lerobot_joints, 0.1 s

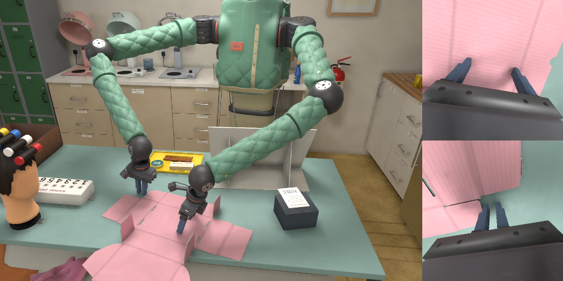R joints 86 41 -121 93 81 -62 59, 771 -283 894, -2 -11 -99, -4 -99 11, 15. L joints 76 17 -105 67 99 -54 -50, 886 -40 897, -3 -31 -95, -100 10 0, 89. Torso joints 893. Base. Camera 1652 297 1638, -85 -27 -45, -30 95 0
{"right_j1.pos": 85.5, "right_j2.pos": 40.9, "right_j3.pos": -121.3, "right_j4.pos": 92.6, "right_j5.pos": 80.8, "right_j6.pos": -61.6, "right_j7.pos": 58.8, "right_grip.pos": 14, "left_j1.pos": 75.6, "left_j2.pos": 17.3, "left_j3.pos": -105.1, "left_j4.pos": 67.3, "left_j5.pos": 98.6, "left_j6.pos": -54.1, "left_j7.pos": -49.8, "left_grip.pos": 81, "t1.pos": 892.6, "forward.pos": 0.0, "left.pos": 0.0, "turn_left.pos": 0.0}

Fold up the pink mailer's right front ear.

{"right_j1.pos": 85.4, "right_j2.pos": 40.6, "right_j3.pos": -121.1, "right_j4.pos": 92.5, "right_j5.pos": 80.8, "right_j6.pos": -61.7, "right_j7.pos": 59.0, "right_grip.pos": 14, "left_j1.pos": 75.1, "left_j2.pos": 17.0, "left_j3.pos": -105.2, "left_j4.pos": 66.6, "left_j5.pos": 98.5, "left_j6.pos": -53.7, "left_j7.pos": -50.1, "left_grip.pos": 81, "t1.pos": 891.8, "forward.pos": 0.0, "left.pos": 0.0, "turn_left.pos": 0.0}
